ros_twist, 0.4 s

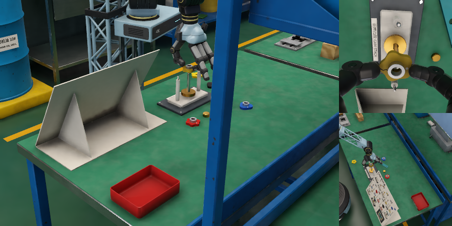R 512 -416 993, 3 0 -100, 96 -26 3, 41, tips 0 -34 158, 30 109 169, 0 30 161, -30 109 169. Base. Camera 1174 -1846 1640, -41 78 -47, 88 47 2

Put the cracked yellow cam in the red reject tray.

twist: {linear: {x: -0.002, y: -0.001, z: 0.009}, angular: {x: 0.00, y: 0.00, z: 0.00}}
gripper: {position: 0.026}
thumb: {thumb_x: 0.000, thumb_y: 0.004, thumb_z: -0.002}
index: {index_x: 0.000, index_y: -0.008, index_z: 0.006}
middle: {middle_x: 0.000, middle_y: -0.007, middle_z: -0.006}
ring: {ring_x: 0.000, ring_y: -0.008, ring_z: 0.003}
cmd_vel: {linear: {x: 0.000, y: 0.000}, angular: {z: 0.000}}
